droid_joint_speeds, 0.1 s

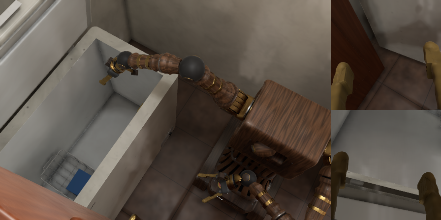R joints 163 25 -75 92 13 -29 0, 188 -778 858, 7 -52 -85, 99 14 0, 99. L joints 77 8 70 118 -1 63 91, 370 -161 641, 59 -69 -42, -76 -65 0, 100. Torso joints 125. Camera 665 -163 2186, -32 -21 -93, -53 85 -1

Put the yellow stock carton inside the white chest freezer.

[0.06, -0.07, -0.03, -0.01, -0.02, -0.05, -0.01, 0.01, 0.00, 0.00, 0.00, 0.00, 0.00, 0.00, 0.00, 0.00, 0.000]
